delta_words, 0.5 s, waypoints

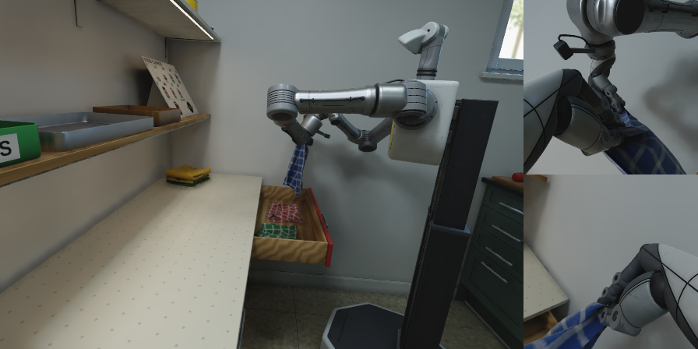R 247 183 1643, -30 94 15, -44 -28 85, 0, tips 16 36 134, 25 51 135, 7 53 136, -12 52 131. L 247 185 1475, -8 72 69, -25 66 -71, 0, tips 17 -40 135, 26 -52 135, 7 -53 137, -11 -51 131. Base. Camera 1313, 2 26 97, 100 -7 0

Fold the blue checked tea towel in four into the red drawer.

R right 1 down 3 tipnear 2 cw 2 tipright 2t501512496i498494497m499494498r500500500 L down 4 tipnear 1 tipright 1 open 1t503477491i495512495m499509495r500500500 B500500500
